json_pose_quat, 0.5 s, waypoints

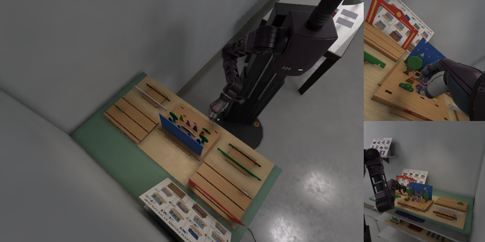R 295 -315 1001, 26 -14 -96, 74 -61 29, 17, tips 13 25 104, 20 55 106, 5 54 105, -8 33 55, -18 33 50. Base. Camera 782 -425 1953, -42 -6 -90, -14 99 0
{"arm": {"position": [0.295, -0.315, 1.001], "rotation": [0.121, 0.892, 0.427, 0.088], "gripper": 0.017, "thumb": [0.013, 0.025, 0.104], "index": [0.020, 0.055, 0.106], "middle": [0.005, 0.054, 0.105], "ring": [-0.008, 0.033, 0.055], "little": [-0.018, 0.033, 0.050]}, "base": [0.000, 0.000, 0.000]}

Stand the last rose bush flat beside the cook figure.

{"arm": {"position": [0.296, -0.312, 1.001], "ring": [-0.009, 0.033, 0.054]}, "base": [-0.006, -0.023, 0.000]}
